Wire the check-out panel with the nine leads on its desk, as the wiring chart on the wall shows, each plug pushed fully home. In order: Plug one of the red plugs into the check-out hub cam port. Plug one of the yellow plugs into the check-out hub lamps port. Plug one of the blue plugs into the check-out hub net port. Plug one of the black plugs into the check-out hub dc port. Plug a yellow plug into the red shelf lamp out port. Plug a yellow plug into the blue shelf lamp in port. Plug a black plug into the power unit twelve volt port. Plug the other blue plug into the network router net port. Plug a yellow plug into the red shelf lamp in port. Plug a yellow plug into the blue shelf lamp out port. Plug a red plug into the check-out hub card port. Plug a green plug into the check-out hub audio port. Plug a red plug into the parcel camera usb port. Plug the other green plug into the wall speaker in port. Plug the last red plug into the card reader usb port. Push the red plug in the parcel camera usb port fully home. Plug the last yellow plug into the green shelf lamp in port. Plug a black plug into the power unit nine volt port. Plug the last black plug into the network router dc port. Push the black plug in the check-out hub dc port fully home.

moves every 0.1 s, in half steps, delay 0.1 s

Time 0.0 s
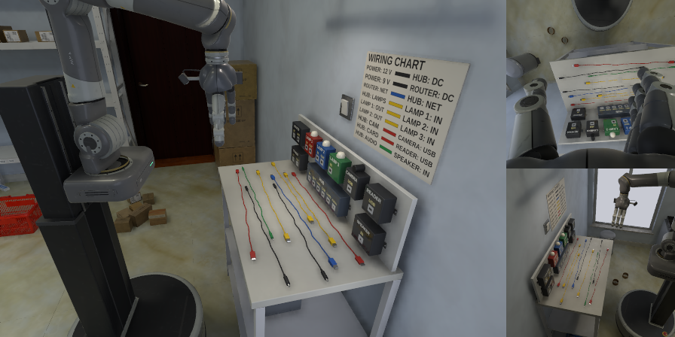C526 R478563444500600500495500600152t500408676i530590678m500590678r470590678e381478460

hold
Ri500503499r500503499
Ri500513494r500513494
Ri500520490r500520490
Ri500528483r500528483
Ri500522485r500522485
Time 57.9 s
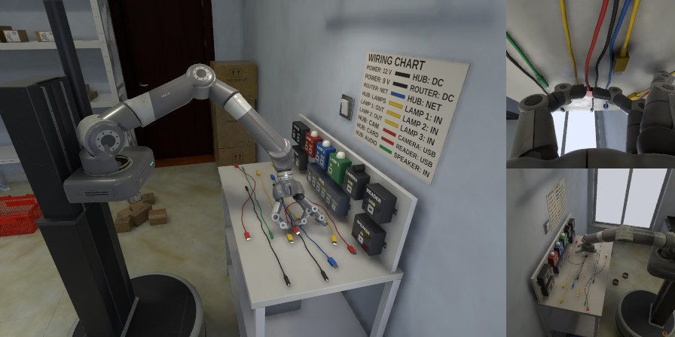C526 R537659454516587453597494523008t500480660i530610669m500512657r470603672e451543518

R500464500t500510493i500498501m500494499r500496502
R500478498t500512492m500495501r500499500
Ri500499500
Ri500498501m500495501r500499500
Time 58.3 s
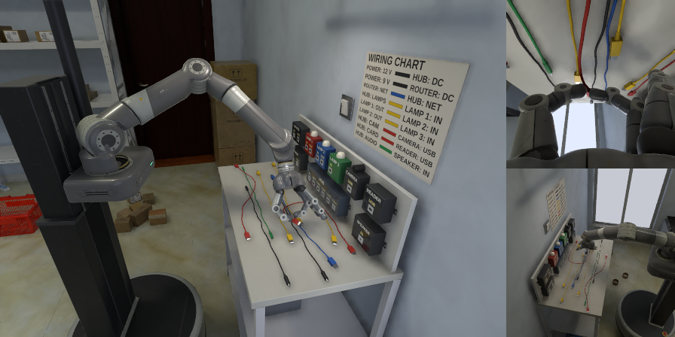C526 R537651454516587453597495523005t500480661i530606672m500508654r470597676e449538518

Ri500497502
Ri500496502r500498501
R499500494
R500500482500502500500i500499500
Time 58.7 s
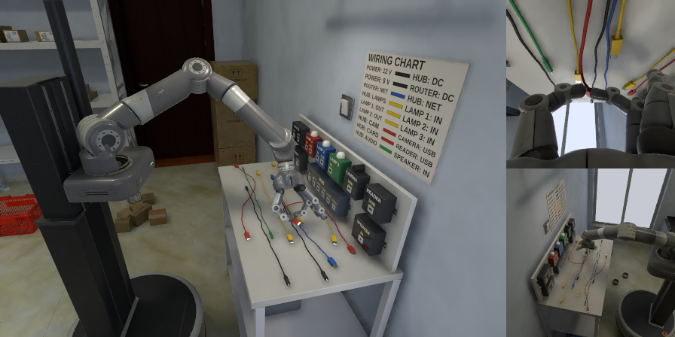C526 R537651454516587453597495523005t500480662i530603673m500509655r470596676e449538518

R499502462500506500500i500498501r500499500
R499502444500508500500
R497504426500508500500i500497501m500492498
R497506412500510500500
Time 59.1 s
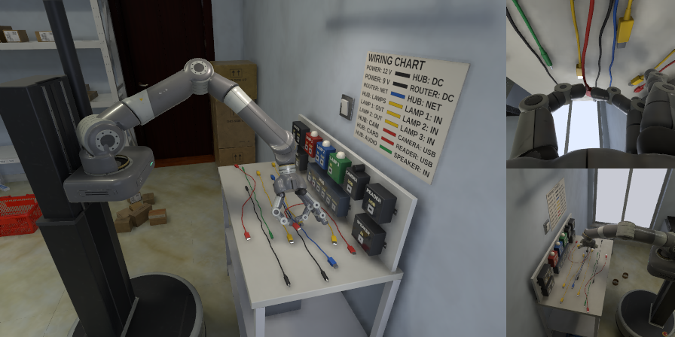C526 R537652446514587452598495520007t500480662i530600675m500510657r470594677e452538515

R497516412500510500500
R497536422500508500500t500512493i500497501m500490495
R497548446500506500500t500512492m500488493e531536472
R501548472e521538489
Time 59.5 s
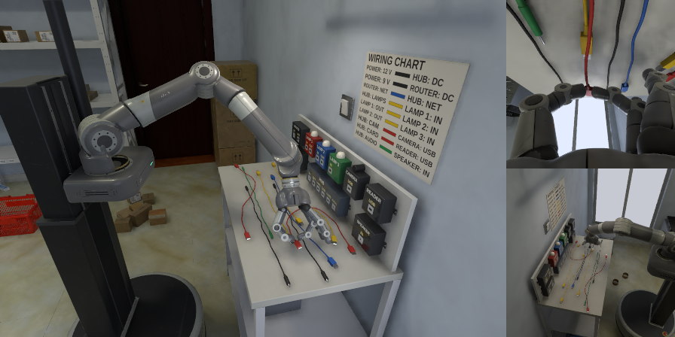C526 R536656428510587451599496513008t500480661i530597675m500511659r470594676e460541505

R499540492t500514492m500485491
R496538500t500516490
R500536502t500517489m500483491
Rt500519487m500482491
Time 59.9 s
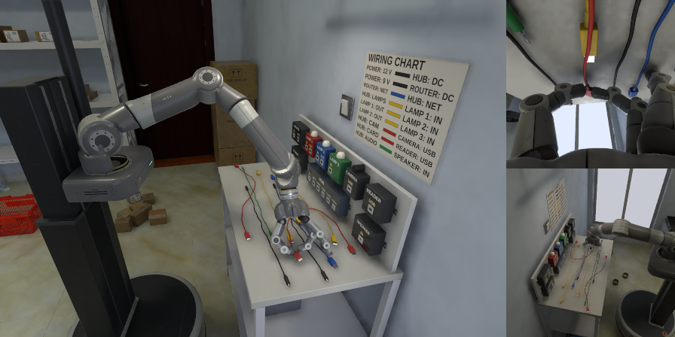C526 R536662424514587452599491511007t500480662i530602672m500510657r470594676e462544503

Rt500521485i500493504m500483492
Rt500519487m500490499
Rt500517488i500493504m500493501r500502499
Rt500515489i500496502m500495502r500504498
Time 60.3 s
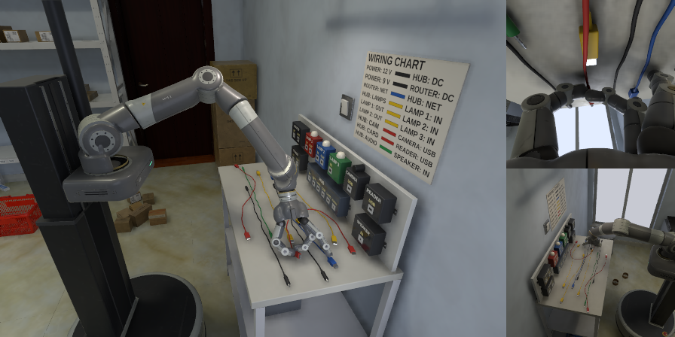C526 R536663424516587452599488511000t500483661i530604671m500501650r470594676e462544502

Rt500506494i500506497m500505506r500515492
Rt500497496i500511493m500516509r500517491
Rt500493497i500513492m500519509r500521487
Rt500492498i500512490m500517506r500517488
